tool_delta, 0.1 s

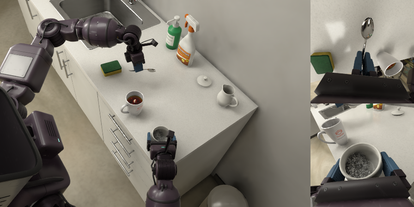R 113 946 526, -4 35 94, 100 0 4, 88. L 5 889 858, 20 97 -13, 32 -19 -93, 7. Camera 1015, 8 80 59, 100 -9 0

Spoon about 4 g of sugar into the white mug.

R501500499500500500490 L525470519510515506493
